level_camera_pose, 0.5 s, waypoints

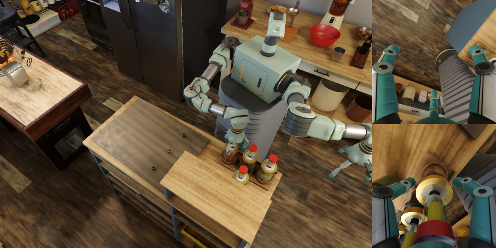R 226 1090 702, 0 100 0, 55 0 83, 85, tips 0 -51 147, 44 26 147, -43 26 147. L 662 940 498, 0 100 0, -91 0 -42, 142, tips 0 82 147, 71 -41 147, -71 -41 147. Base. Camera 1221, -1 79 62, 100 1 0
R557772426500600500555500583085t500500500i500500500m500500500 L665735374500600500409500458142t500500500i500500500m500500500 B500500500

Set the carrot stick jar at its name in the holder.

R557766426500600500556500583085t500499500m499500500 L665735375
